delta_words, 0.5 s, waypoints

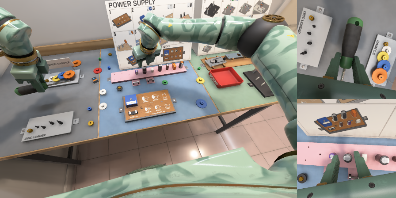R -22 391 453, -16 94 31, 89 0 45, 33. L -411 348 279, -30 95 -8, -30 -1 95, 26. Base. Head -12 58. Camera 463, 0 85 53, 100 0 0

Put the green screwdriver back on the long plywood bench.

R right 0 L left 5 down 13 away 2 tipnear 1 ccw 2 tipleft 1 close 26 B500500500
